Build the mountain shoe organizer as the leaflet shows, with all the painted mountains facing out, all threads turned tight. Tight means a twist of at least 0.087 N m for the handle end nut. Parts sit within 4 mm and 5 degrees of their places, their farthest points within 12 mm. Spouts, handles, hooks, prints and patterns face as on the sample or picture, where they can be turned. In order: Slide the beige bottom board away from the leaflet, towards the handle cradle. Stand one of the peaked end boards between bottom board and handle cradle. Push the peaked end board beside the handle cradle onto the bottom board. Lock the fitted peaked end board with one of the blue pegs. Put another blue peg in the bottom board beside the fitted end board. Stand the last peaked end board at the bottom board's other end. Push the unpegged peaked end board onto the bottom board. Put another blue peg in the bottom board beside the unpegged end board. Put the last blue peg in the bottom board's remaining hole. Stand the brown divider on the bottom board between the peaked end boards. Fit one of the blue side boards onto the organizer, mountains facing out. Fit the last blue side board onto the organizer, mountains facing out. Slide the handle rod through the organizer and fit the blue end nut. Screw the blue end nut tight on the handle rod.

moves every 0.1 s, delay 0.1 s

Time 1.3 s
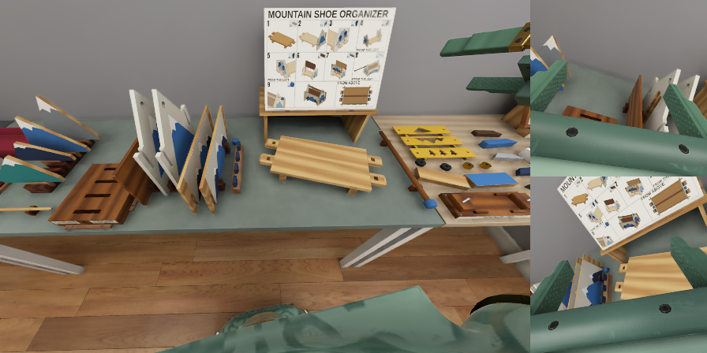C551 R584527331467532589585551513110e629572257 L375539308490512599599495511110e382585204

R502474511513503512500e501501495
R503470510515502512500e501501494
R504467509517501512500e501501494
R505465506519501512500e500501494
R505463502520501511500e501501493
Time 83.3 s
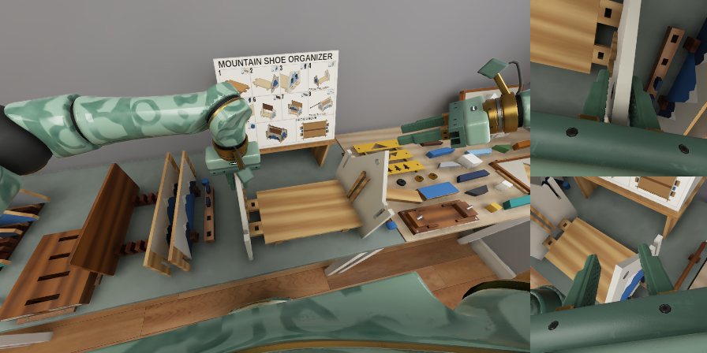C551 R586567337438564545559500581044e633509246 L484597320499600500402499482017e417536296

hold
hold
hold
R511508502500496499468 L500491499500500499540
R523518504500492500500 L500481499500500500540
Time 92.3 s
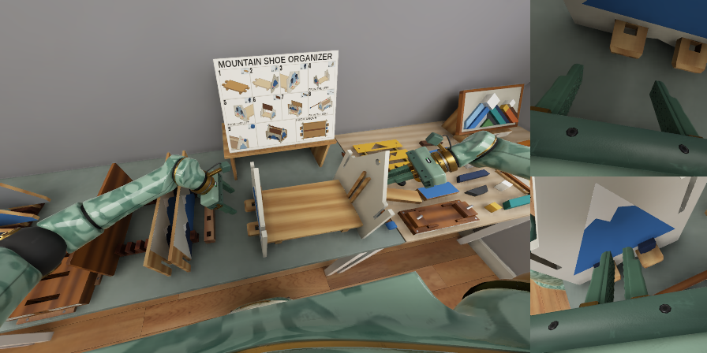C551 R598608336424565510513500599012e634547266 L472637331544589507518500402077e400579273

R498450503500515501500 L468499506497500516500
R495450504500514501500e501460480 L469500506497500516500
R493450504500515500500e499464478 L471501505497500517500
R489453503500515500500 L473502504497500517500
R483457501500515501500 L475502504497500516500
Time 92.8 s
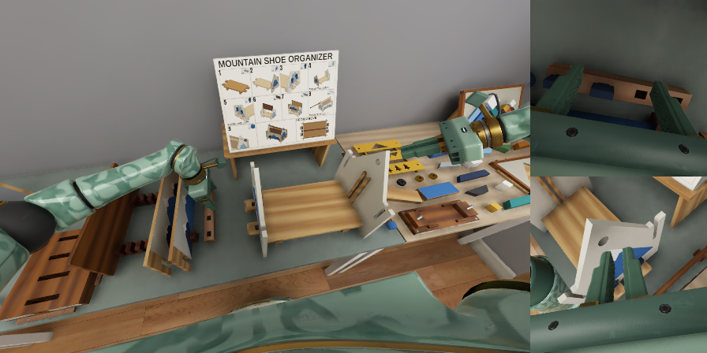C551 R596580338431565531541500591012e636522254 L455637335514599502518500402077e400569280

R477466498501514501500 L479502503497499515500
R475476495501512500500 L484502502497499513500
R484487496500507500500 L491501501498500508500
hold
hold
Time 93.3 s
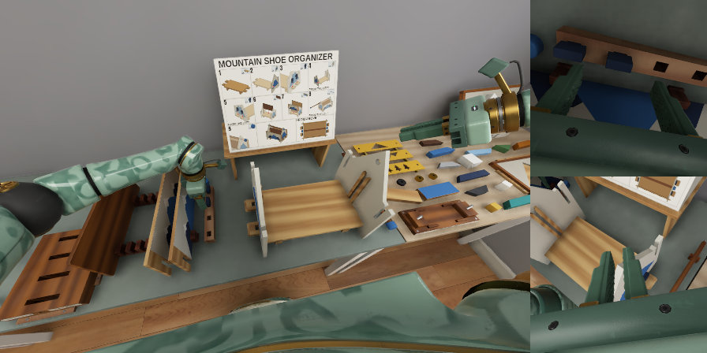C551 R586567337438565545559500581012e633508246 L446638336493600498519499402077e404563285

hold
L500499500
hold
L500500500500500500462
hold
hold
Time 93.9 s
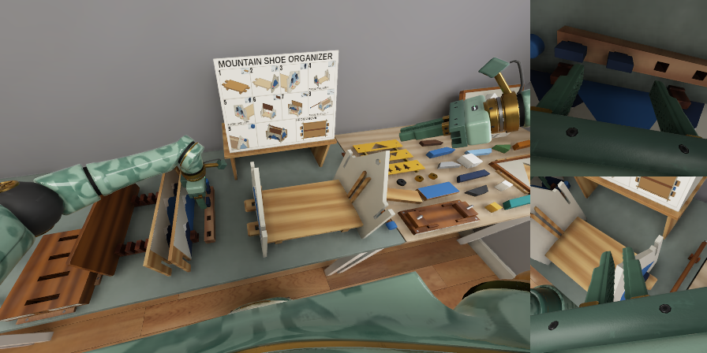C551 R586567337438565545558500581012e633509245 L446638336493600498519499402061e404563285

hold
L500501499
L500505500
L499511500
L498516500501500501500
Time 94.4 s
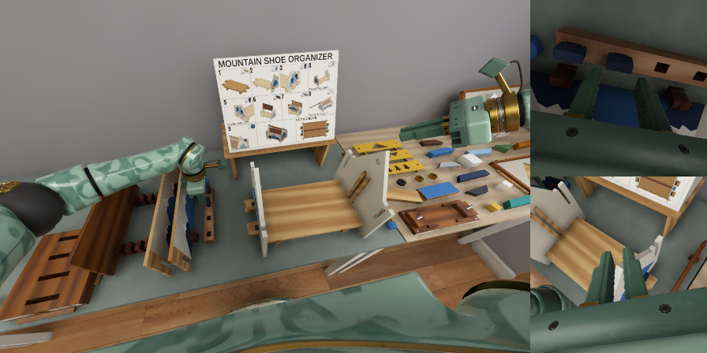C551 R586567337438564545558500581012e633509245 L446639336492600498519499402039e405564285

L498516499
L499513499
L499508500
L499503500
hold
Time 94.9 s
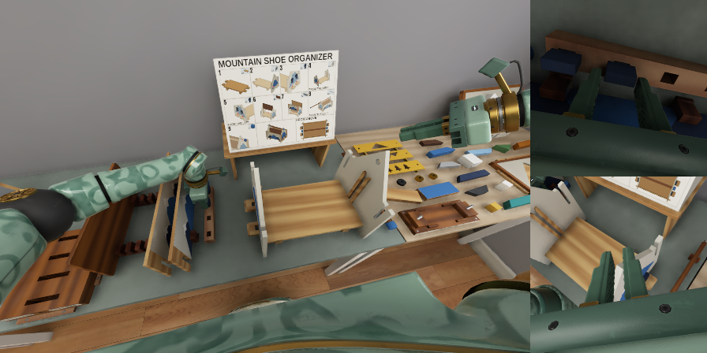C551 R586567337438565544558500581012e633509245 L445647336492600498519500402039e407567285

hold
L500499500500500500497
L500499500500500500496
hold
L500500499500500500497
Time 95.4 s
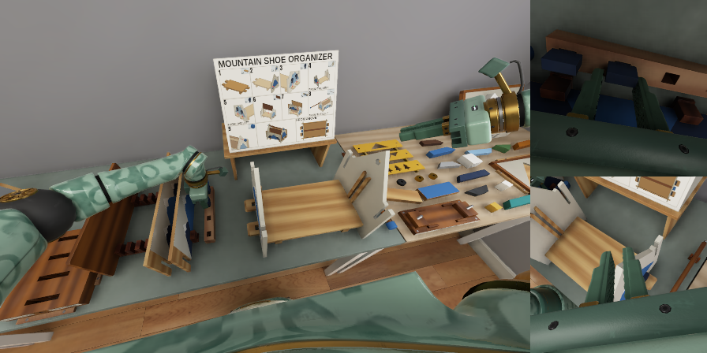C551 R586567337438565544558500581012e633509245 L445647336492600498519500402035e407567285

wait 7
L500501500
hold
hold
L500492499
L500483499
L502477500500500499500
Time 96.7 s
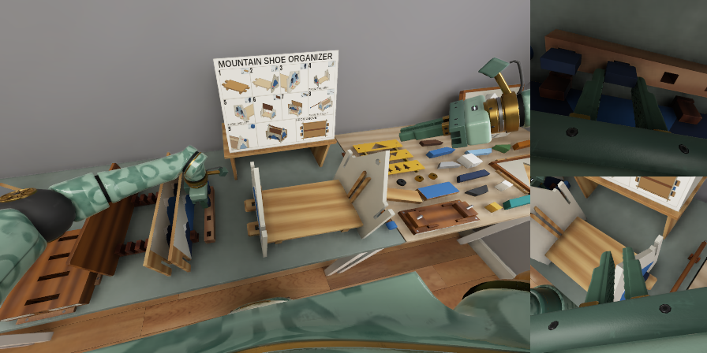C551 R586567337438565544558500581012e633509245 L445646336492600498519500402032e406567285

L507476499501500496500
L516483498502500490500e491502493
L523492497503500485500
L527496495503500482500
L528496495503500482500
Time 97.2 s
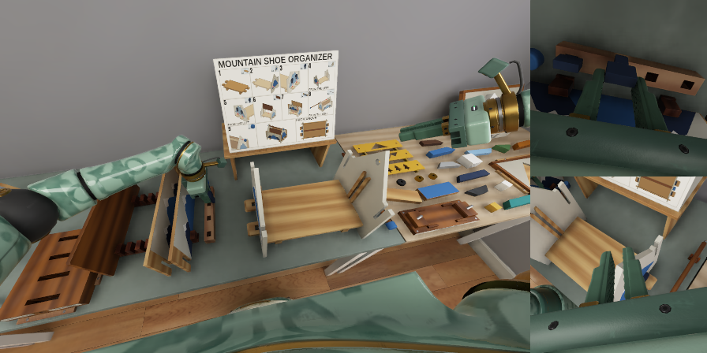C551 R586567337438564544558500581012e633509246 L452636335505600501519500402032e402566282

L529497496504501482500
L529498496504501481500
L529498495504500481500
L529499495504500482500
L528499495504501482500
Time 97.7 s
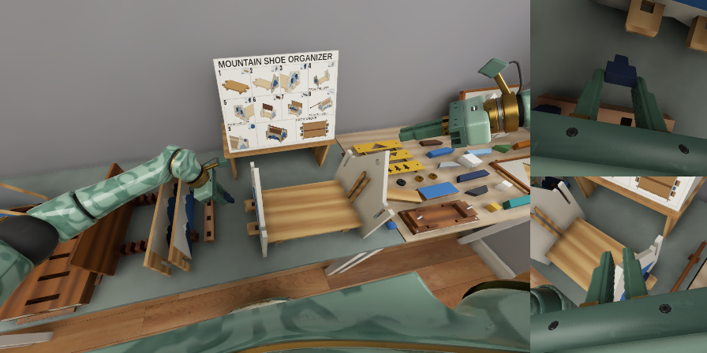C551 R586567337438565544558500581012e633509246 L468635333540592507518500402032e399575275

L527499496503501483500
L520499497502500488500
L512499498502500492500
hold
hold
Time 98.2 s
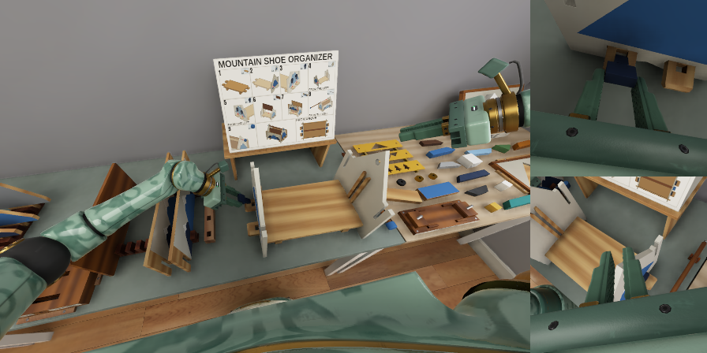C551 R586567337438565544558500581012e633509246 L480635331562578511517500401032e400583269

L500500499
hold
hold
L500500500
L502502500
L505506500
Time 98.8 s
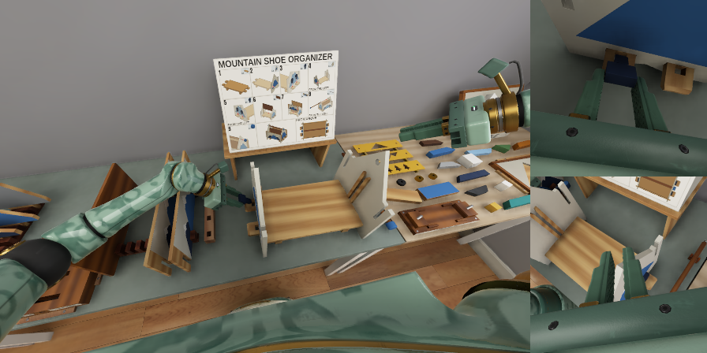C551 R586567337438565544558500581012e633509246 L480635331562577511517500401032e401584269

L507508500499500500500
L508506501
L508502501
L507496501
L507493501
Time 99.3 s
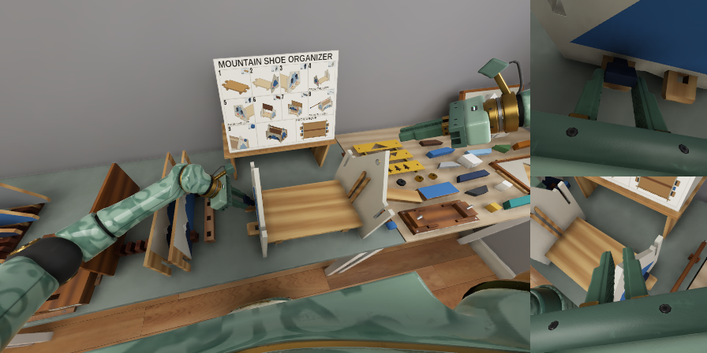C551 R586567337438565544558500581012e633509246 L484638331562578510517499401032e404585270

L507493501
L508494501
L509494501
L509495501
L508497501
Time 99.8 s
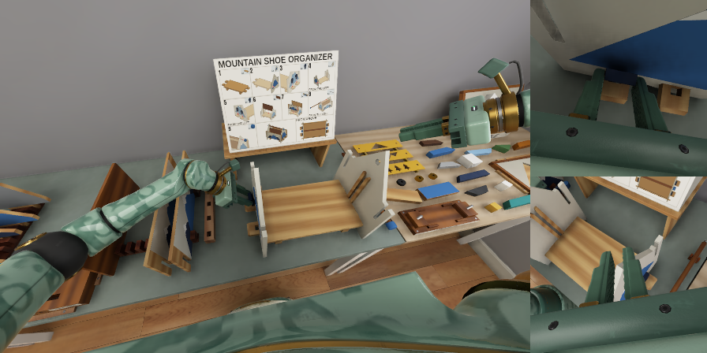C551 R586567337438565544558500581012e633509246 L489635332562578510517499401032e406584273

L505498501
L502499500
hold
hold
L500503499500501499490
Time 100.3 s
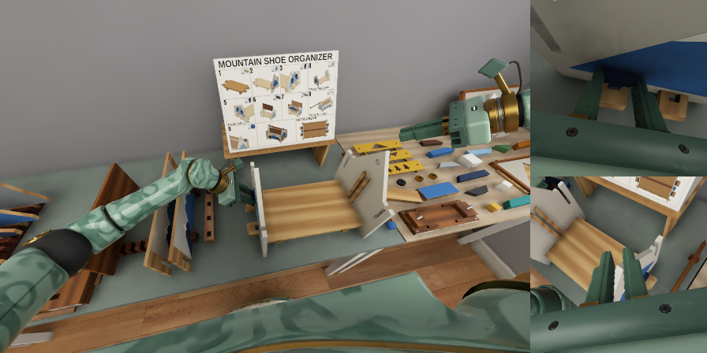C551 R586567337438565544558500581012e633509246 L491634332562578510517499401032e408584274

L500507499500501499490
L499510500500500500490
L499512500500500500490
L500515500500500500490
L500519499499500501490
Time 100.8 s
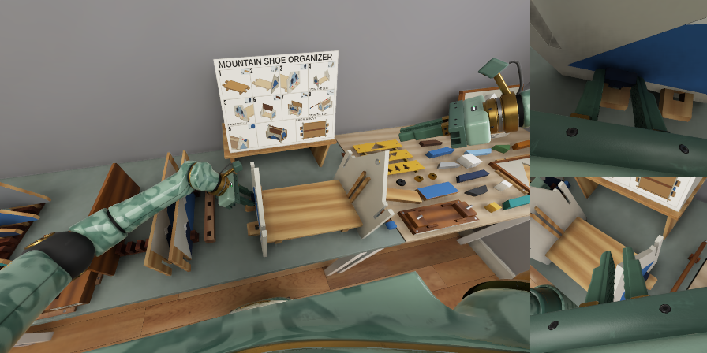C551 R586567337438564545558500581012e633509246 L490637333564576510516500401031e408586274

L501521499
L501520499
L501513500
hold
L500506500
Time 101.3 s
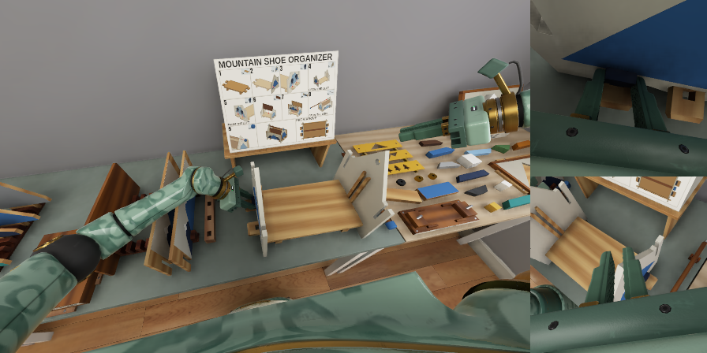C551 R586567337438564545558500581012e633509246 L490642333564576510516500401031e410588273

L500503499
L500502499
hold
hold
L500502499500500501513
hold
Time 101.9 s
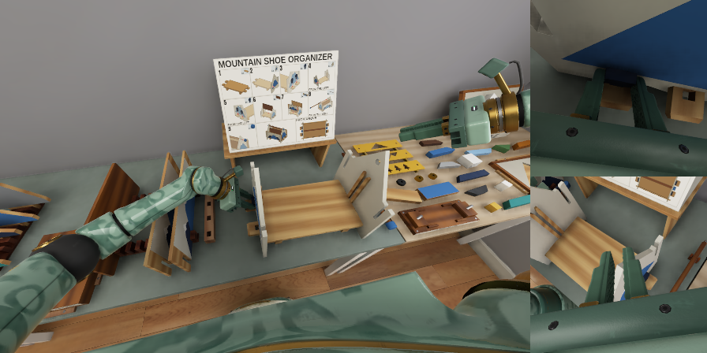C551 R586567337438564545558500581012e633509246 L490642332563577510516499401031e410587273

hold
hold
hold
hold
L500496500500500497500
L500492500501500493500
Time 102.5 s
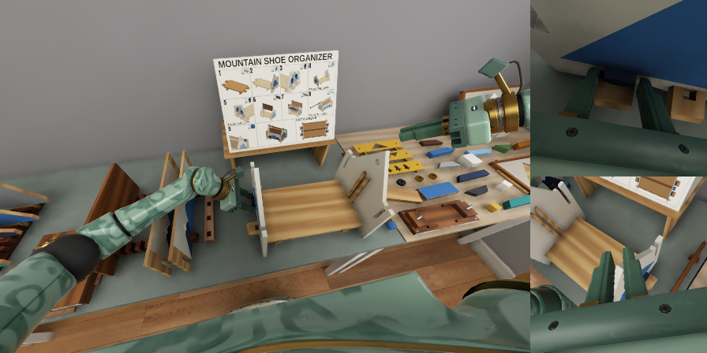C551 R586567337438565545558500581012e633509246 L490643332563577510516499401044e410587272

L500487500502500489500
L500483500502500485500
L499481500503499483500
L499481501503499484500
L499485500502500488500
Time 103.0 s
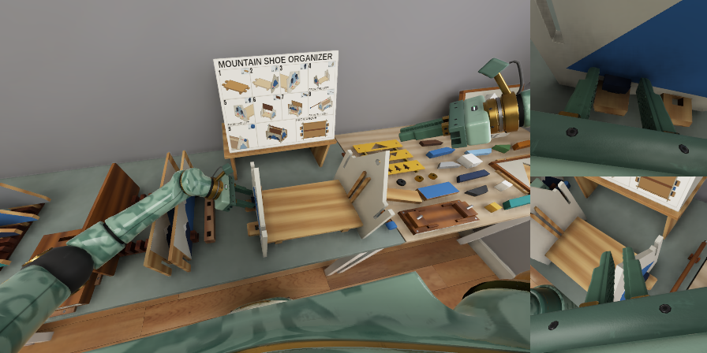C551 R586567337438564544558500581012e633509246 L490635332578561512516499401044e407591267

L499490500502500492500
L500495500501500496500
hold
hold
L500500500500500499465
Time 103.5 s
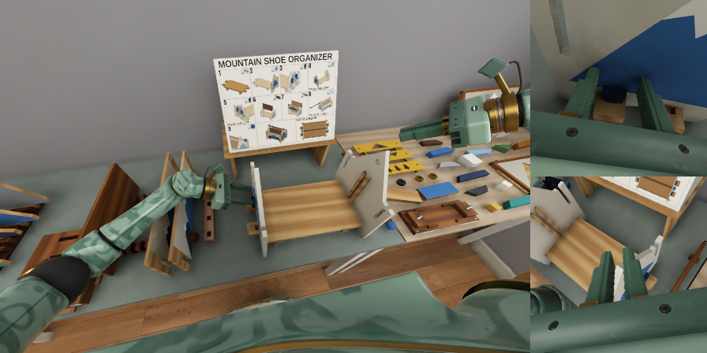C551 R586567337438564544558500581012e633509246 L490631332586550513516499401044e406593264

hold
hold
hold
L501501500
L504504499
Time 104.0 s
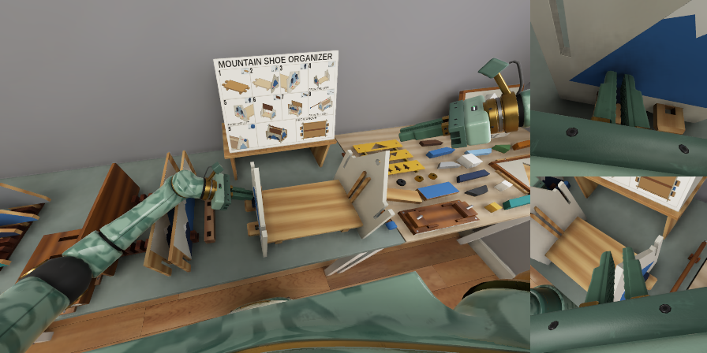C551 R586567337438565544558500581012e633509246 L490631332586549513516499401007e406593264

L505507499
L503508500
L501508500
L500508499
L500508500
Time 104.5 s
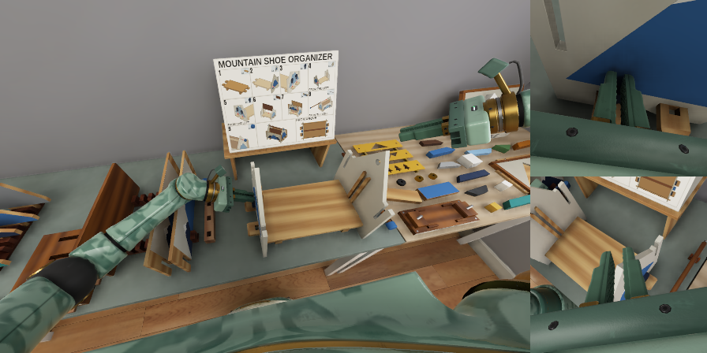C551 R586567337438565544558500581012e633509246 L492634332586549513516499401007e409594264

L500509500
L500508499
L500509499
hold
L500510499
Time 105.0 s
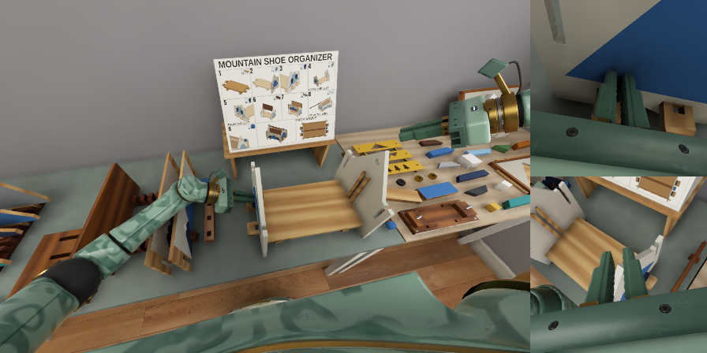C551 R586567337438564545558500581012e633509246 L492636333587548514516499401007e410595264

hold
hold
L498500498499500502531e498501498
L496490498
L490478499499500502500
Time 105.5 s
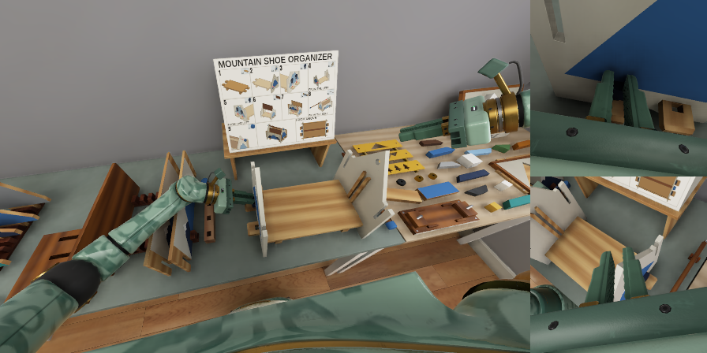C551 R586567337438565544558500581012e633509246 L491636332587548513516499401028e409595263

L482474499500500503500
L479486502499500509500
L479500508497500515500
L479507510497500517500
L478508510497500517500
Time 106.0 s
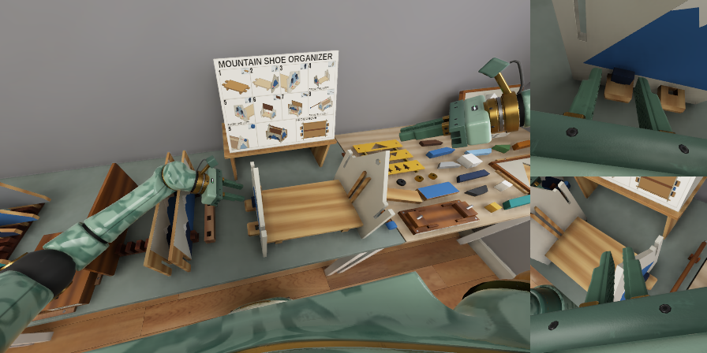C551 R586567337438564545558500581012e633509245 L481629334577562512517499401038e402588266

L477508509496500517500
L477507510496500518500
L477507510497500518500
L477507510497500518500
L476506510497500518500
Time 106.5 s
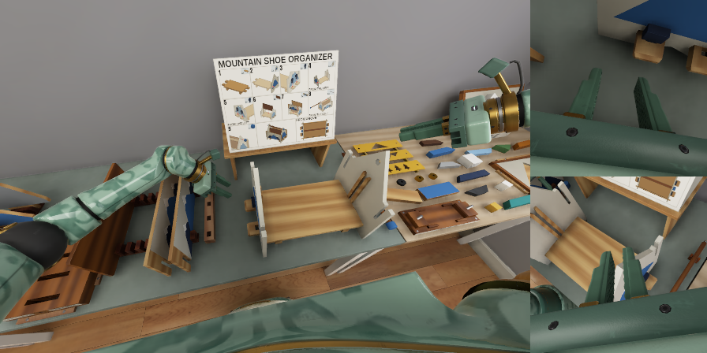C551 R586567337438565544558500581012e633509245 L468634340552585508517499401038e401577275

L476506510497500517500
L477506510497500517500
L477505510496500518500
L476505509496500518500
L476505509497500518500
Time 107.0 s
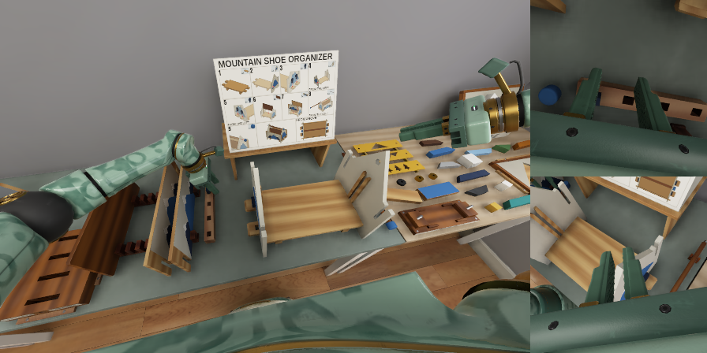C551 R586567337438565545558500581012e633509245 L455637346522598502517498402038e406568284

L477504509497500517500
L479504509497499515500
L485503506498500512500
L490501503499500508500
L495500501
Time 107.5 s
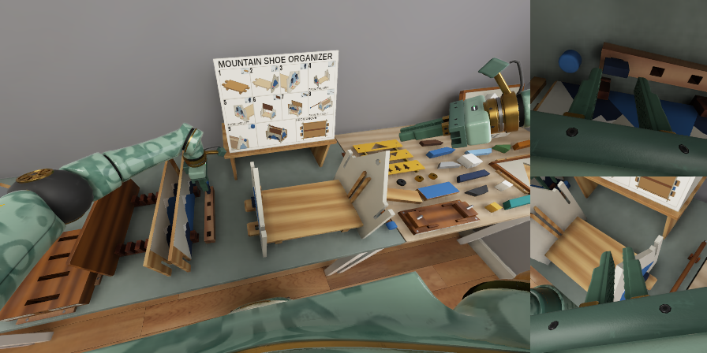C551 R586567337438565544558500581012e633509245 L444639351494600498518499402038e415562290

hold
hold
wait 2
L500504500
L499508500500500501500
L498513500
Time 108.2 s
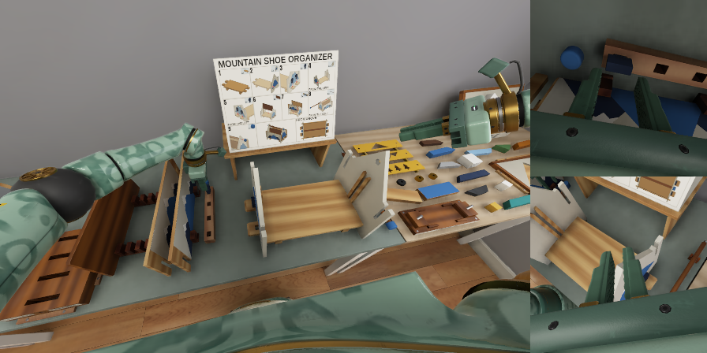C551 R586567337438564544558500581012e633509246 L443639351493600498518499402038e416562291

L497516500
L498514499501499501500
L499510500
L499505499
hold
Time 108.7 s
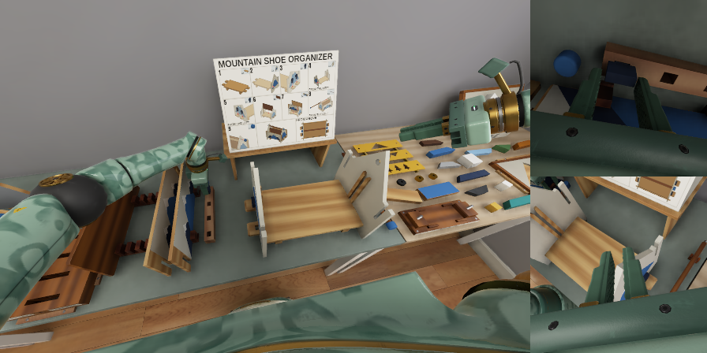C551 R586567337438565544558500581012e633509245 L442647351491600498519500402038e419566291

hold
L500500500
hold
L500500500500500500497
L500499500500500500496
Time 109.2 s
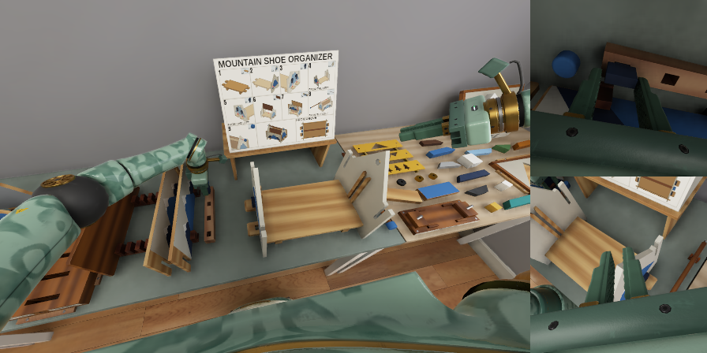C551 R586567337438565544558500581012e633509245 L442647351491600498519500402037e419566290

hold
L500499499500500500497
hold
hold
L500500500
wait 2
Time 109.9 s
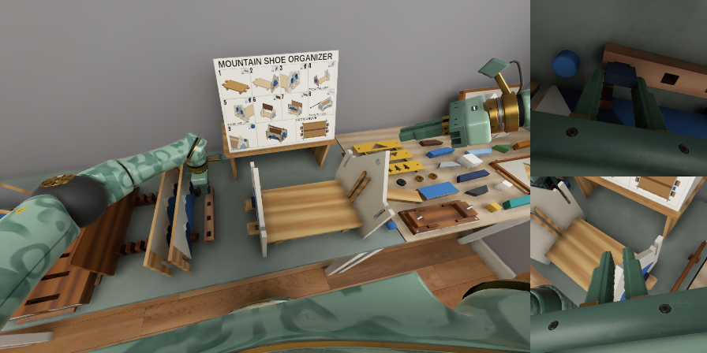C551 R586567337438565544558500581012e633509246 L442647351491600498519500402032e419566291

hold
L500492500
L500484499
L500478498500500499500
L503475497500500497500e486491498
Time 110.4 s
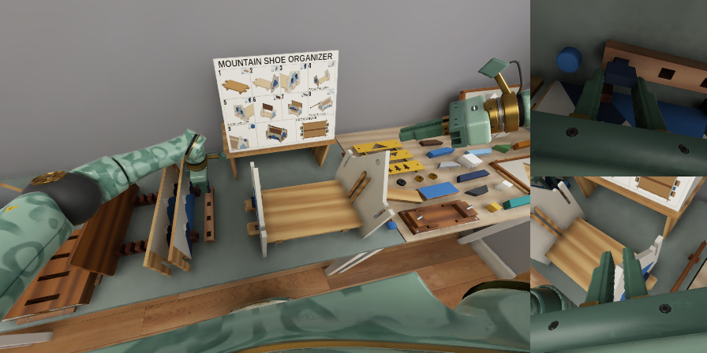C551 R586567337438565544558500581012e633509245 L442642351491600498519500402032e417564291

L510479491501500492500
L517484484502501488500
L517489484503501488500
L514492487502500489500
L508495492
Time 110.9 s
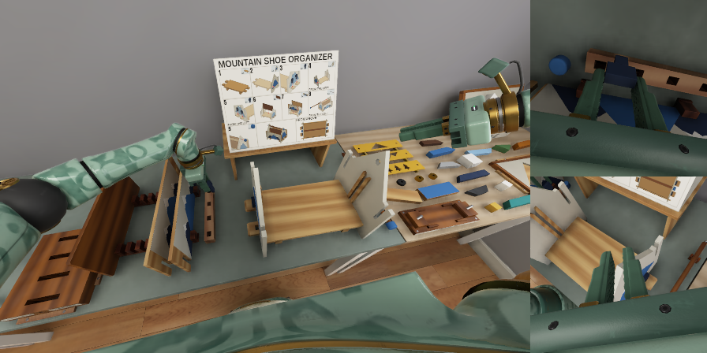C551 R586567337438564544558500581012e633509246 L449633345508600502518500402032e406562286

L503498497500500498500
hold
hold
hold
B494497500
B482493500
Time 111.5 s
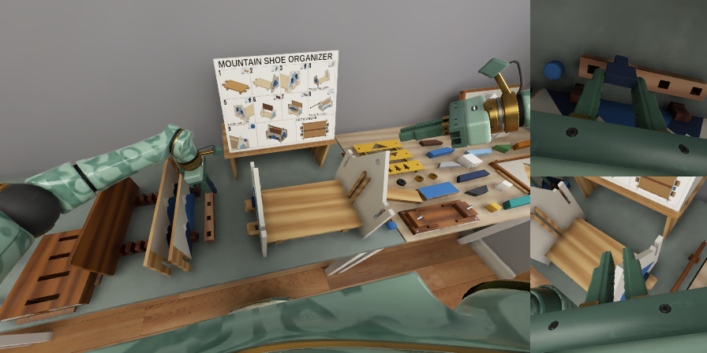C551 R586567337438565544558500581012e633509246 L451633344512599502518500402032e403563285

B471488500
B465485499
B463484499
B467485499
B475489500
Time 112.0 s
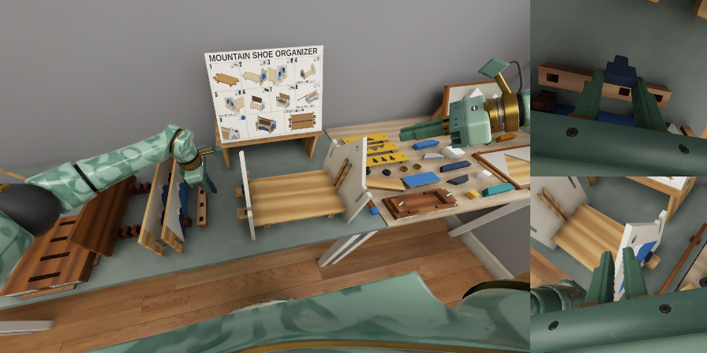C551 R586567337438564545558500581012e632509248 L450632344512599502518500402032e402563287

B487494500
hold
hold
hold
L500499499
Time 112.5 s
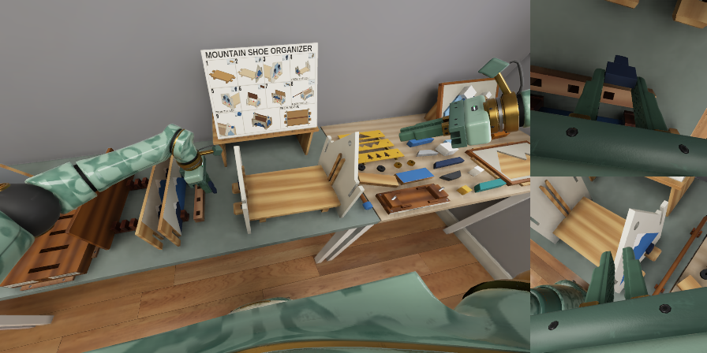C551 R586567337438565544558500581012e633509245 L451633343512599502518500402032e404563284

hold
hold
hold
L503500498501500497500
L507500494501500494500
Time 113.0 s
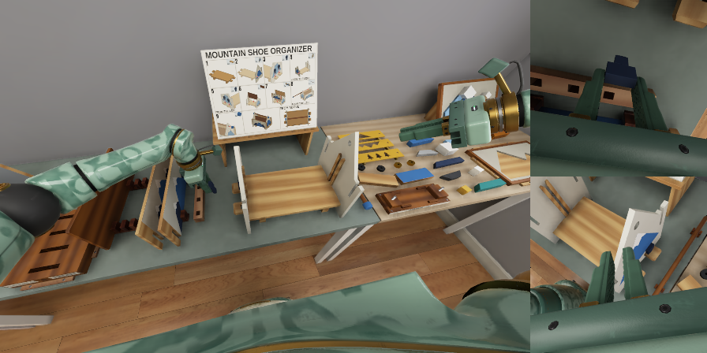C551 R586567337438565544558500581012e633509245 L451633344513599502518500402032e403563284

L512500490502500489500
L516501488503500485500
L518501487503501483500
L519500486503501482500
L521501484504500482500
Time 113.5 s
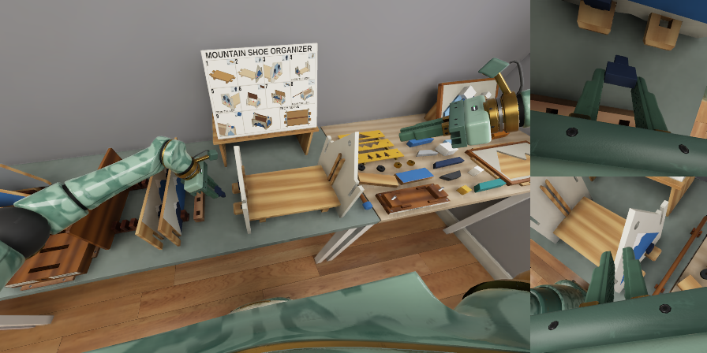C551 R586567337438565544558500581012e633509246 L459633338537593506517499402032e398570277

L522502483504500483500
L521503483503500484500
L518504484502500486500
L511503490502500491500
L504501496
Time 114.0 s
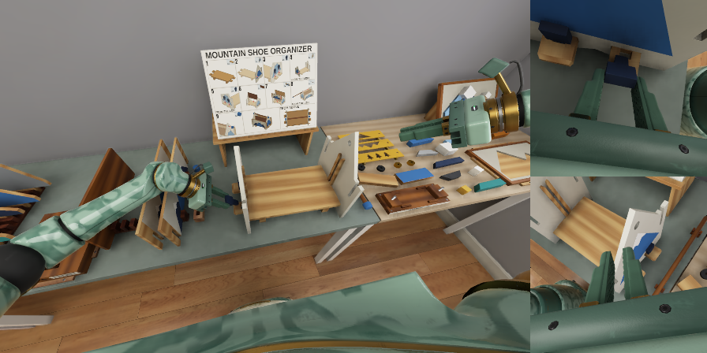C551 R586567337438564544558500581012e633509246 L470635329562578510517500402032e394580266

hold
hold
L502503500499501500500
L505507499
L507508499
